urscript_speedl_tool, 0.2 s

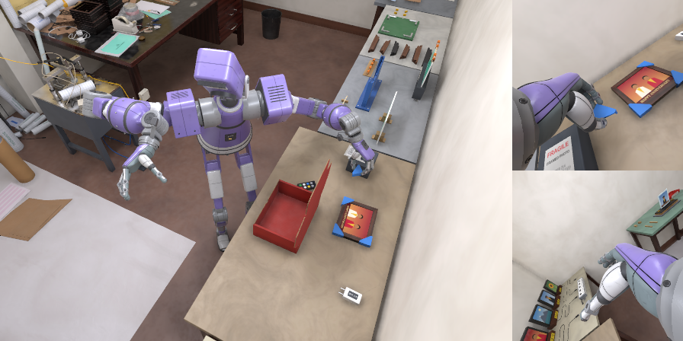R -329 815 607, 44 35 -82, -89 6 -45, 96, tips 15 -12 123, 21 106 124, 4 106 125, -13 107 122. L 457 1138 947, -7 98 -16, -80 4 59, 28, tips 15 -25 124, 24 -69 125, 6 -68 125, -10 -43 56. Base. Camera 1269, 0 77 64, 100 -1 0

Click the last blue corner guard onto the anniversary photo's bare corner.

speedl(in_tool([0.000, 0.000, 0.000, 0.00, 0.00, 0.00]), a=5) # right
rq_move(0) # right
set_thumb([0.000, 0.000, 0.000]) # right
set_index([0.000, 0.000, 0.000]) # right
set_middle([0.000, 0.000, 0.000]) # right
set_ring([0.000, 0.000, 0.000]) # right
speedl(in_tool([0.071, -0.166, 0.057, 0.13, 0.00, -1.13]), a=5) # left
rq_move(220) # left
set_thumb([0.000, 0.000, 0.000]) # left
set_index([0.000, 0.000, 0.000]) # left
set_middle([0.000, 0.000, 0.000]) # left
set_ring([0.000, 0.000, 0.000]) # left
set_base([0.000, 0.000, 0.00])
